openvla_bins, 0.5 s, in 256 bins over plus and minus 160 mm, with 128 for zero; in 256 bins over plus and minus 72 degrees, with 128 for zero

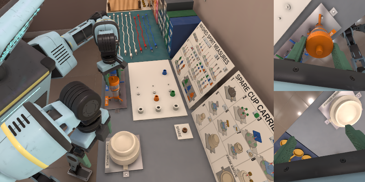R -118 167 568, 4 70 71, 41 -66 63, 110. L -115 -53 908, 3 70 72, -79 46 -41, 56. Base. Camera 755, -4 -70 -71

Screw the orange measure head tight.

128 128 128 128 128 128 255 128 128 128 127 114 114 153 128 128 128
